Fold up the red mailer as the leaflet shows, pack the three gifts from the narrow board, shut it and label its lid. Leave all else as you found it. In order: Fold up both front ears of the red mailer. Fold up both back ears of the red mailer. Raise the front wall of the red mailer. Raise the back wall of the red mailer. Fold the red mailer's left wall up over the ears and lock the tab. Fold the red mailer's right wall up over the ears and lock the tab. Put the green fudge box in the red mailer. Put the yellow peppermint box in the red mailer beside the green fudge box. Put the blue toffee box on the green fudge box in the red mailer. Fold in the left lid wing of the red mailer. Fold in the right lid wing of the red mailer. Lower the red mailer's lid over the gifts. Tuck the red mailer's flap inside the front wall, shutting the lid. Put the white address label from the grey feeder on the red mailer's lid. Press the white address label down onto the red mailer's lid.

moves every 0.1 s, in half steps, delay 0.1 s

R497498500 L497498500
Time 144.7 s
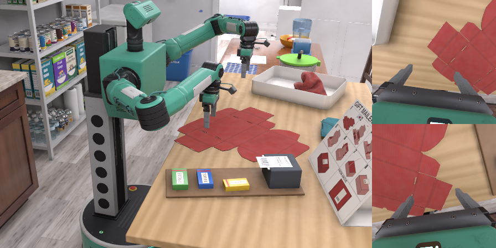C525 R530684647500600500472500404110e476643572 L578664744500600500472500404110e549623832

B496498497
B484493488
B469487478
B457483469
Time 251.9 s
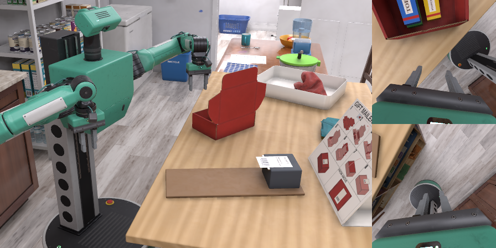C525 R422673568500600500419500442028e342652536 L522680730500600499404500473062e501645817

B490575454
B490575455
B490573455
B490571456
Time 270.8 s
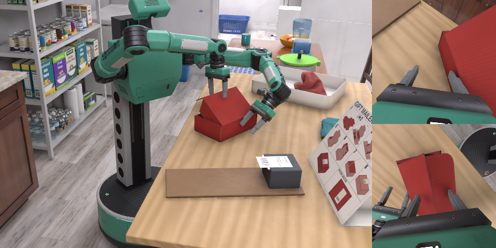C525 R541673695507599492434511574072e455603660 L571700663435571473462500592079e600653771

hold
L496498502500502500500
hold
hold
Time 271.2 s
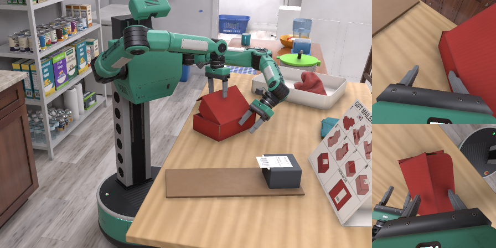C525 R541673695507599492434511574072e455603660 L570700664435571473462500592079e600653772

R500504500492500491488
R502504504484498485476
R501504508481498482500
R503504510481498482490
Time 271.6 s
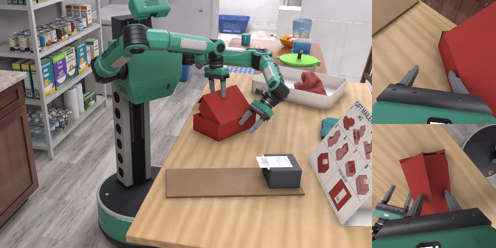C525 R542674695511598487434517573050e454601661 L570700664435571474462500593079e600653772

R504506505477498477493
R503508500472500474491
R501508496471500472492
R502508494471500472495
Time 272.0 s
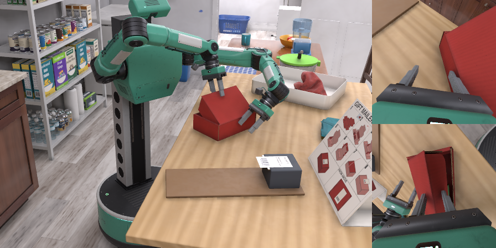C525 R542675697526592471438539569036e453595665 L569700664435571473462500593079e600653772

R501514496470500474500e515468539
R500522497470500474500e524474544
R496532502470498474500e534486544
R495536504476498476503e538498539 L494500505
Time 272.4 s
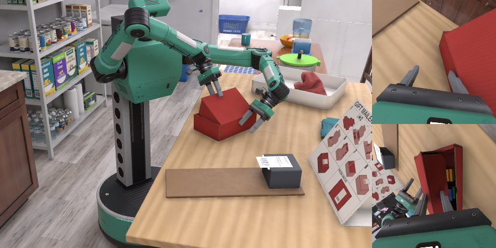C525 R542678697541578453447562558033e455588674 L570700664435571473462500592077e600653772

R492530504492500491500
R489518501511500509512
R486512502519500518500
R482514504521500519522
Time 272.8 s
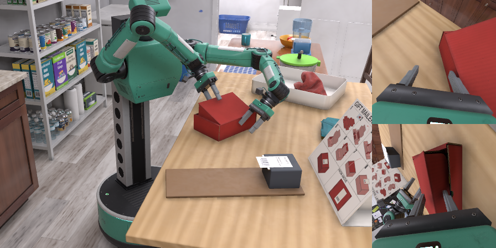C525 R540684699545573449451568554050e459588677 L570700664435571473462500592079e600653772

R482518506521500519500
R485522509519500518500
R485532509511500511500
R487542507
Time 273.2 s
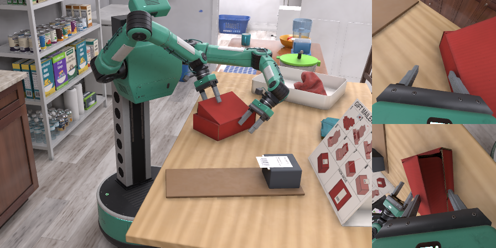C525 R537687700535585461443553563072e457592671 L569700664435571473462500593079e600653772

R489546507e522520502
R494542505e522518502
R495526504
hold
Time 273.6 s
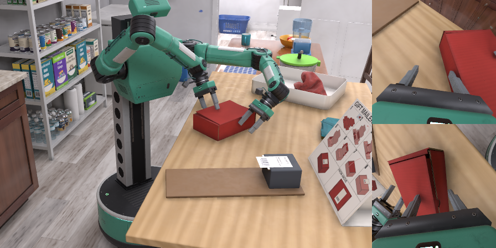C525 R536696701534586462442551564072e461596671 L570700665435571473462500593080e600653772

hold
hold
R492454504 L501492496
R485410506 L505484494
